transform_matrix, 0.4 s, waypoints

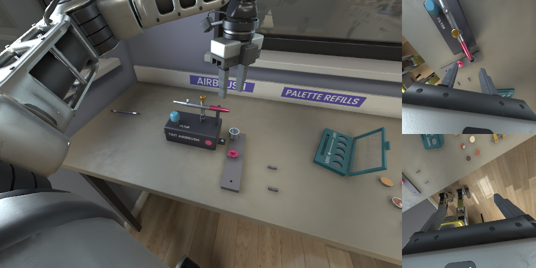R 334 -282 315, 0 0 -100, 0 -100 0, 110. L 477 172 194, 0 -1 -100, 92 -40 0, 48. Base. Head 31 45. Camera 110 42 407, 61 37 -70, 52 -86 0
right matrix: 1.000 -0.002 0.000 0.334 -0.002 -1.000 0.001 -0.282 0.000 -0.001 -1.000 0.315; gripper: 0.110
left matrix: 0.398 0.917 -0.001 0.477 0.917 -0.398 -0.009 0.172 -0.008 0.003 -1.000 0.194; gripper: 0.048
base: 0.000 0.000 0.000
head: 0.544 0.777

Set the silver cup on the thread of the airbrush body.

right matrix: 1.000 -0.002 0.001 0.334 -0.002 -1.000 0.001 -0.281 0.001 -0.001 -1.000 0.315
left matrix: -0.290 0.957 0.006 0.482 0.957 0.290 -0.016 0.145 -0.017 0.001 -1.000 0.134
